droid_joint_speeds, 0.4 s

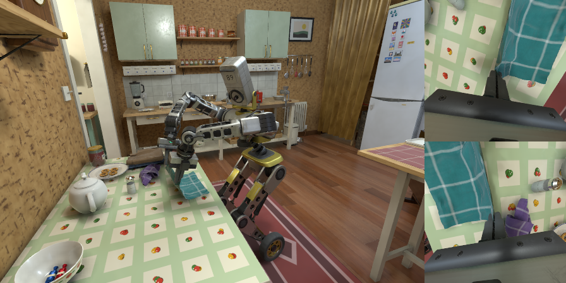R joints 120 0 -127 70 -55 55 -30, 552 34 855, 27 15 -95, 96 -9 26, 2. L joints 116 43 -121 79 116 -64 -69, 570 243 857, 24 -22 -94, -96 8 -27, 2. Torso joints 238. Base. Camera 796 984 1268, -45 -84 -31, -87 48 -4

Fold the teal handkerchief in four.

[0.40, 0.00, -0.13, 0.89, -0.71, -0.48, 1.01, 0.98, 0.21, 0.55, -0.07, 0.95, -0.68, 0.39, 0.53, 0.98, -0.003, 0.000, 0.000, 0.000]
